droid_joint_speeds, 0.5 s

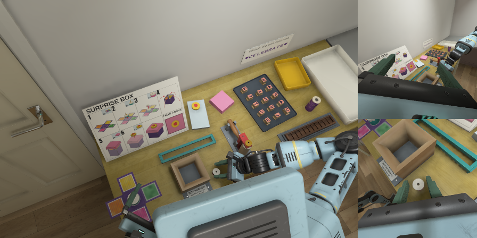R joints 72 90 -86 135 42 -25 -153, 375 -300 38, 50 42 -75, 64 -77 0, 45. L joints 64 20 -26 137 -121 65 -11, 419 -4 365, 39 -92 -11, -88 -33 -33, 110. Torso joints 428. Camera 267 72 1236, 30 -32 -90, -70 -71 2

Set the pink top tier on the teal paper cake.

[-0.06, -0.06, -0.03, -0.07, -0.16, 0.05, 0.10, 0.66, 0.00, 0.00, 0.00, 0.00, 0.00, 0.00, 0.00, 0.00, 0.000]
